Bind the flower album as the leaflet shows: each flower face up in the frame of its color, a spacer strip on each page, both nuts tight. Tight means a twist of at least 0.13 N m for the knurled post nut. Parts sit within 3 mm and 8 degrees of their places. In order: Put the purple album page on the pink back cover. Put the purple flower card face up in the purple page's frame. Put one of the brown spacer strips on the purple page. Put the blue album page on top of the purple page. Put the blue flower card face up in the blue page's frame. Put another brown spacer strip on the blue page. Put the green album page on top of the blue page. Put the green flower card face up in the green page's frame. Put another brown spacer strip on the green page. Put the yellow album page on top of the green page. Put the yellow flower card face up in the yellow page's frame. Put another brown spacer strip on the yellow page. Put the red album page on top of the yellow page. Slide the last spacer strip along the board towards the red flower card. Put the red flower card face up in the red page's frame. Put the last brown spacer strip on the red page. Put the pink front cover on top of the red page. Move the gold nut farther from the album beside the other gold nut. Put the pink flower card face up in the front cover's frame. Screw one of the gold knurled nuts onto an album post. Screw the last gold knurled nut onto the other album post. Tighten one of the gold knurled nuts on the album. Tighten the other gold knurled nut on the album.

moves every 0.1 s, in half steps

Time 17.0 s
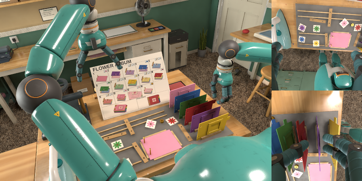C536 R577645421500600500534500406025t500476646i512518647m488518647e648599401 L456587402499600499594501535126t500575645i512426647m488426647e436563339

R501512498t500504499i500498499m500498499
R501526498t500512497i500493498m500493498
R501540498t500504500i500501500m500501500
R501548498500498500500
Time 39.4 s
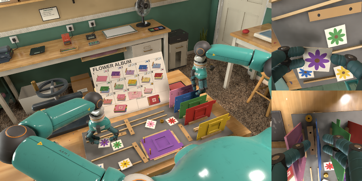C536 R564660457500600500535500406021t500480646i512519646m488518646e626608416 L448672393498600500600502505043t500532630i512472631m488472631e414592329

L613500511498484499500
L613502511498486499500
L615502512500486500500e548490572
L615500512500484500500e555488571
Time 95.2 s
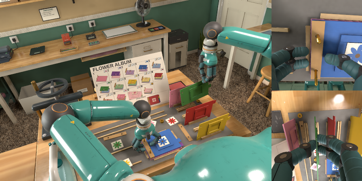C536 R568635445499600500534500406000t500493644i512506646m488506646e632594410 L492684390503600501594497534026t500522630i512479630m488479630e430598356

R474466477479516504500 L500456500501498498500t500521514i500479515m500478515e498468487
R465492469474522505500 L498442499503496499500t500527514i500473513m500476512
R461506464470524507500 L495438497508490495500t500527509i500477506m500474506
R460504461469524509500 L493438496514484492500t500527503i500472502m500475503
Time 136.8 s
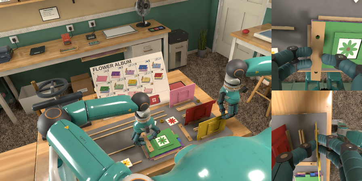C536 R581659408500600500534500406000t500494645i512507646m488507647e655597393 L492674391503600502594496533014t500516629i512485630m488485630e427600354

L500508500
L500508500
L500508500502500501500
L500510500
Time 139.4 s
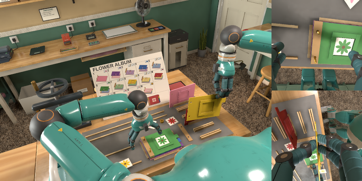C536 R570630409492597479518481403000t500494645i512506646m488507647e645592401 L491667390506599509591490541125t500573646i512430647m488431647e423596348

R447510502471524506500 L490444489520472487500
R447512502471522506500 L489446491519472484500
R447512502471522506500 L489446491519472484500t500501500
R449512504469522504500 L489446491519472481500
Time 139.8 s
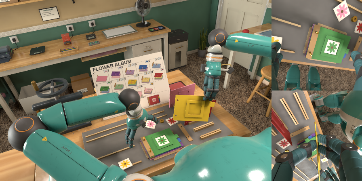C536 R558633409483590461502461408000t500494645i512506646m488507647e637596408 L489655388513596526579474556126t500575645i512426647m488426647e417591336

R449512504467522503500 L493446493519474481500
R447512502467520501500 L502452501517474480500
R447512502467520501500 L516458512516476477500
R449512504467520501500 L532464524516476477500
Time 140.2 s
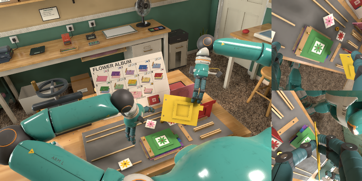C536 R546635409475578443489439421000t500494645i512506646m488507647e629601413 L490645389521588542561455565126t500575645i512426647m488426647e414589327

R449512504468518499500 L543468533516476477500e511490521
R449512504466516498500 L549470535516476474500
R451512503467516496500 L547474534515478476500
R461508502475514499500 L537478528513484482500
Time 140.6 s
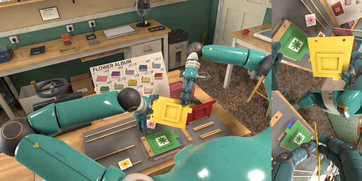C536 R535637409469563429478423441000t500494645i512507646m488507647e621608418 L500638397526579556540438568126t500575645i512426647m488426647e416588333

R474506500482508498500 L523486519510488487500
R487504499491504499500 L512492507
L503498502
L502500501501500498500
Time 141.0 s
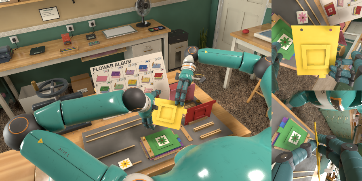C536 R531638409466557425476418448000t500494645i512507646m488507647e618610419 L503636399528575560533434567126t500575645i512426647m488426647e418588336

hold
L500500500
L499500502
L502510508494498501500
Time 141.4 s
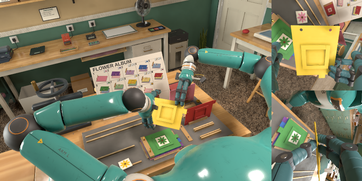C536 R532638409466558426476418448000t500494645i512507646m488507647e618610419 L503636400528574561532433567126t500575645i512426647m488426647e418589336

Rt500522488m500481490 L507520516492498502500
L510528525492498502500
L511534528493496500500
L510532525
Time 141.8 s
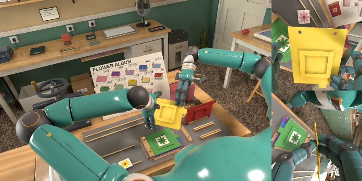C536 R532638409466558426476418448000t500494645i512507646m488507647e618610419 L505643405526578556531438572126t500575645i512426647m488426647e421591342

L509526520
L506518513500500500500e507504511
L505512508
L502504504
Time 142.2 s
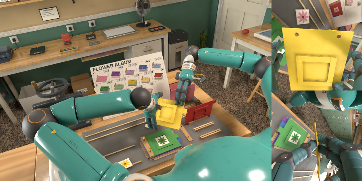C536 R532637409466558426476418448000t500494645i512507646m488507647e618610418 L506646407526578557531438572126t500575645i512426647m488426647e423593346

hold
hold
hold
Lt500491500i500509500m500509500
Lt500488500i500512500m500512500
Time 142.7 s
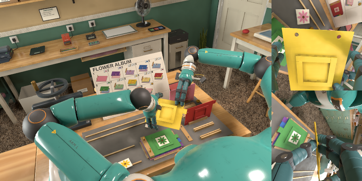C536 R532638409466558426476418448000t500494645i512507646m488507647e618610418 L507646407526578556531438572122t500570646i512431647m488431647e423593346

Lt500489500i500511500m500511500
Lt500493500
Lt500501502i500499501m500500501
Lt500497503i500502502m500502502
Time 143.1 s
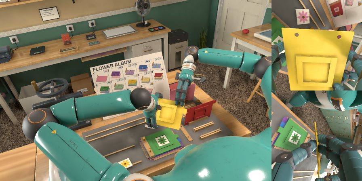C536 R532638409466558426476418448000t500494645i512507646m488507647e618610418 L507646407526578556531438572114t500567646i512435647m488435647e423593346

Lt500494503i500505502m500505502
hold
Lt500493501i500506501m500506501
hold
Lm500506501
Lt500492501
Li500506501m500506501
Rt500511495i500491496m500490496
Rt500499500i500499500m500499500
Rt500499500i500501500m500501500
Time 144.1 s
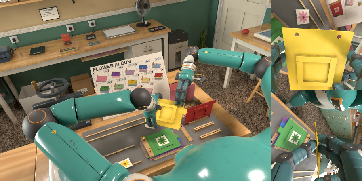C536 R532638409466558426476418448000t500493645i512507646m488507647e618610418 L507646407526578556531438572112t500565647i512437648m488436647e422593346

Rt500498500i500503500m500503500
Rt500497499i500504499m500504499
Rt500492500i500508500m500508500
Rt500489500i500509500m500510500
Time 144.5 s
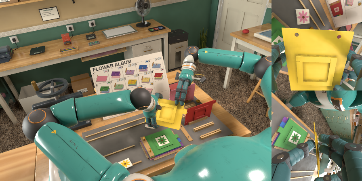C536 R532638409466558426476418448009t500486645i512513646m488513647e618610418 L507646407526578556531438572112t500565647i512437648m488436647e422593346

hold
Rm500504500
hold
R502496504
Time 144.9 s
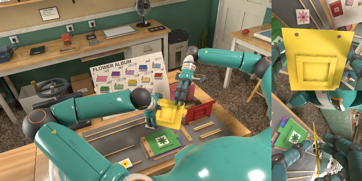C536 R532638409466558426476418448022t500480645i512518646m488519647e618610418 L507646407526578556531438572112t500565647i512437648m488436647e423593346

R506490513
R514484523503498499500 L498504499497498501500
R522482530509496501500 L499510494491494499500
R529488532515492502500 L498518492483486497500
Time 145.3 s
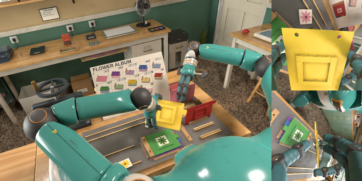C536 R534635413467560427477420445022t500480645i512519646m488519647e618608418 L506647407525580555530440574112t500565647i512437648m488436647e423593347

R535500526524488503500 L498526487476480497500
R539508521531486503500 L498532485472476497500
R541510518536484503500 L498534485471474498500
R539510517534482502500 L498534485471474498500
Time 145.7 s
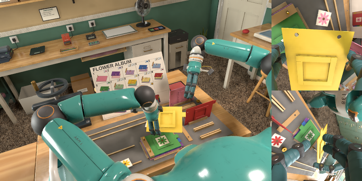C536 R544636419473575440486435425022t500480645i512519646m488519647e623605417 L506655403518590540512458590112t500565647i512437648m488436647e426594351

R539510517532480501500 L497534486469474500500
R538512519533480499500 L495534485471472501500
R540512520533480499500 L496534483473472502500
R539510517532480498500 L498534485474472505500
